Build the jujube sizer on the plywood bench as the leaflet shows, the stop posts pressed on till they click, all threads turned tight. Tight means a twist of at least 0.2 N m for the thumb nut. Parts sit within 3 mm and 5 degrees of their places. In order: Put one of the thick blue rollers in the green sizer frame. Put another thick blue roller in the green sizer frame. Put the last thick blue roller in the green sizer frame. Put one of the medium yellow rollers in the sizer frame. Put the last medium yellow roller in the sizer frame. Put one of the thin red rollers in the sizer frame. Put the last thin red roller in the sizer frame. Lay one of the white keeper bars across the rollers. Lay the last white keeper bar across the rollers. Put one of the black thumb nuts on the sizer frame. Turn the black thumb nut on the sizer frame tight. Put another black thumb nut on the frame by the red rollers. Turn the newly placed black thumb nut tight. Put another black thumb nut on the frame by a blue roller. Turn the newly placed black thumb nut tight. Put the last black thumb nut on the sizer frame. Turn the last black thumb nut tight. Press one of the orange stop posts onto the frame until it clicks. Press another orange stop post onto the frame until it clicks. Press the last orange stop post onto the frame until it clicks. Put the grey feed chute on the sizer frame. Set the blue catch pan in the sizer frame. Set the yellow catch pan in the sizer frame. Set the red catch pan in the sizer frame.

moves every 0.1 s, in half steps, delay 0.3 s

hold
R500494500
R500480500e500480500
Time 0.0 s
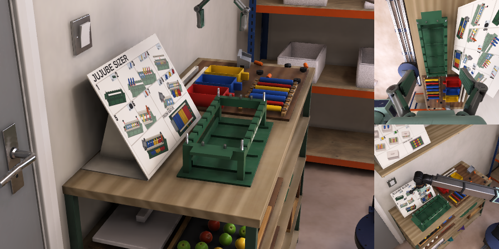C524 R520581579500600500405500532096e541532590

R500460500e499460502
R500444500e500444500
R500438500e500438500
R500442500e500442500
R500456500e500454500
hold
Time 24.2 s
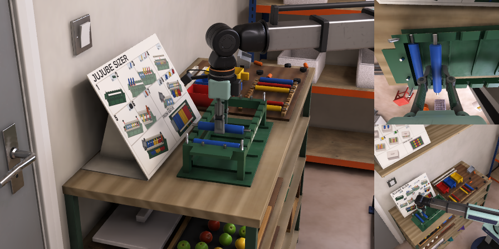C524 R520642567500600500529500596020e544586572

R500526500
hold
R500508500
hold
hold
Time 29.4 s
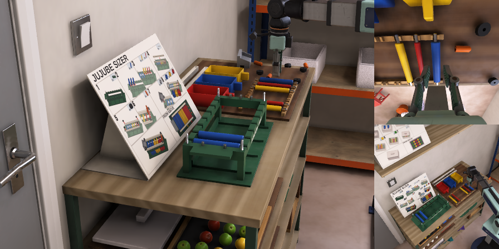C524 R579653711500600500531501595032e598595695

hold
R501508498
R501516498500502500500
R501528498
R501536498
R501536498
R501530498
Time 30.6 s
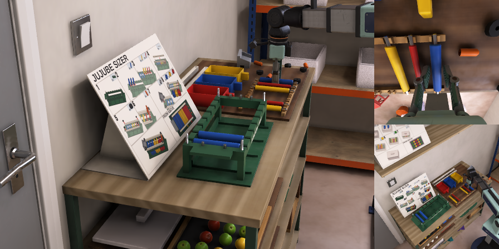C524 R579661711500600500532500595032e598601694

hold
hold
hold
hold
R500482500
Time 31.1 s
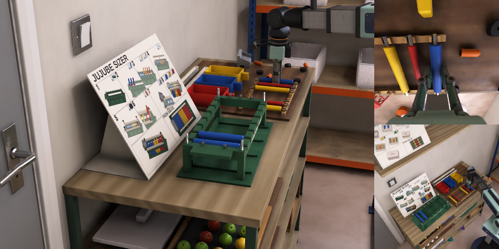C524 R579661711500600500532500595020e598601694

R499462497
R498430493
R494408483
R482410457
R469424427
R457446397
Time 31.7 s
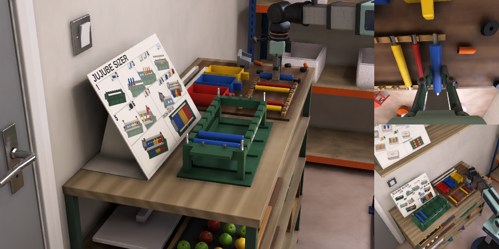C524 R579653710500600500532500595020e598594694

R449460377
R447468367
R444472364500498500500
R444472364
R444472364
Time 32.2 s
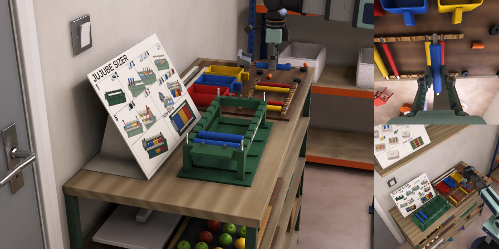C524 R571641691500600500532500595020e592585677

R444472364
R444472364
R444474364497498501500
R444476364
R444480364
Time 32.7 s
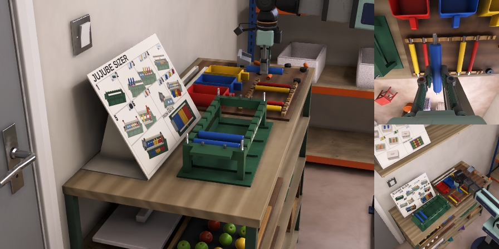C524 R560636665500600501531499595020e583580655

R444484364
R442488363
R442492363500498500500
R442496361
R442498361
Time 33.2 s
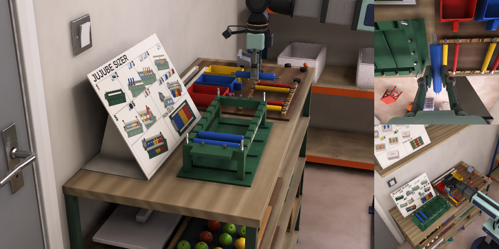C524 R549632638500600500530500595020e573577633

R442500361
R442500361497498501500
R442500361
R444500362
R445500365
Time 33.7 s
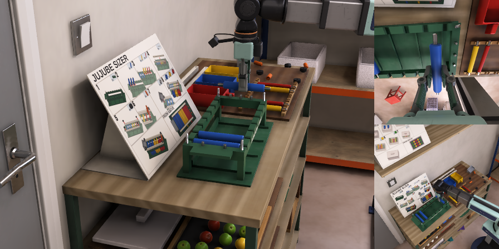C524 R537631611500600501530499596020e562577610

R447504372
R454512389
R464522412
R477536442500498500500
R486544467
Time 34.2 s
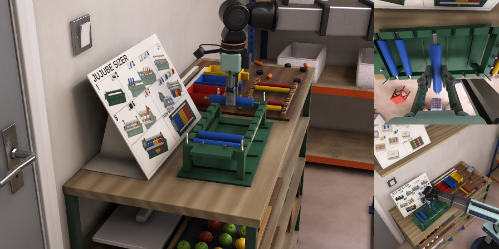C524 R527632585500600500529500596020e551577589

R494544487
R498538495
hold
hold
R500504500
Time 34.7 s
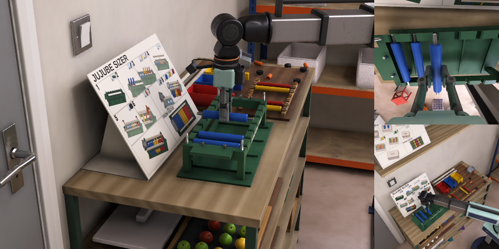C524 R523640578500600500528500596020e548583582

hold
hold
hold
hold
hold
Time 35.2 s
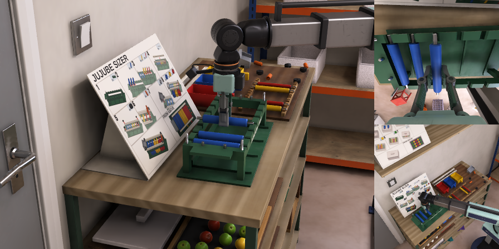C524 R523641578500600500528500596020e548585582

R500506500
R500516500500502500500
R500524500
R500528500
R500528500
R500526500
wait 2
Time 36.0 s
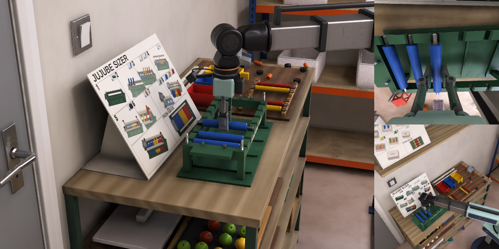C524 R523646578500600500529500596020e548588582

hold
hold
R500500500500500500510
R500500500500500500508
hold
hold
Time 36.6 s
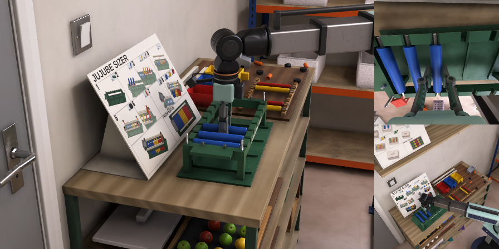C524 R523648578500600500529500596020e548590582

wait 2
R500484500
R502466501
R504434506
R509414516
R521418542
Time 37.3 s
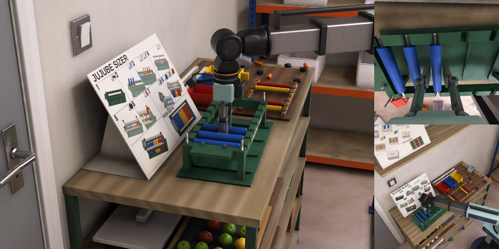C524 R523647578500600500529500596029e548589582

R534438570500502500500
R549466599
R557484617
R562494625
R565498631
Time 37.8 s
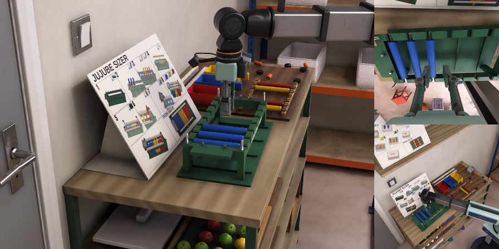C524 R527633585500600500529500596029e553577590

R565500631500502500500
R566500633
R565500631
R565500631
R563504630
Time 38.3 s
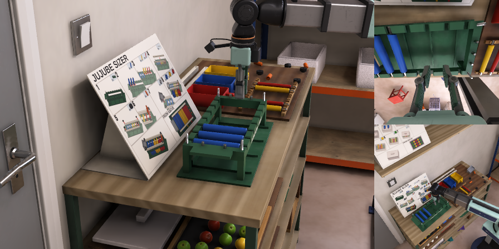C524 R539632609500600499530501595029e565577612

R562512625503502499500
R558534615
R552558602
R542580584
R531588565
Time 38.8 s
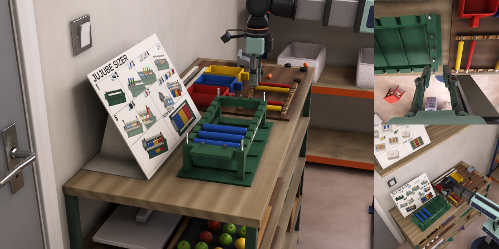C524 R551633635500600499531501595029e577578632

R521580542
R513566524
R507550511
R502536505
R501522503
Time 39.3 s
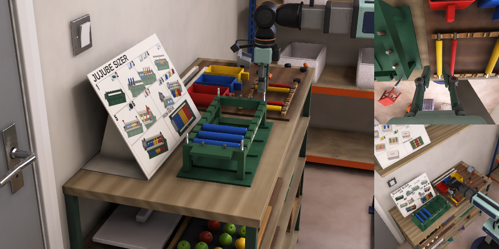C524 R558648649500600500531500595029e582591642

R500512500
hold
hold
hold
R500506500
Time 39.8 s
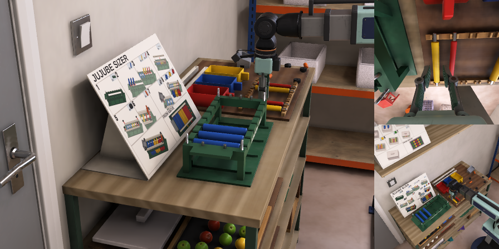C524 R559654650500600500531500595029e583595643

R500514500
R499528497
R499536497
R499538497
R499532497
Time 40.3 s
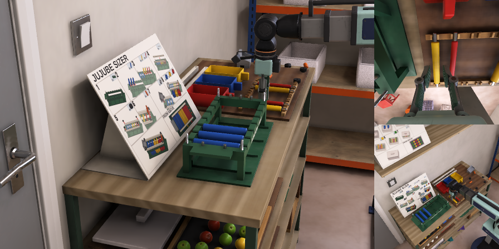C524 R559655650500600500531500595029e583596643

R500520500
hold
hold
R500502500500500500471
hold
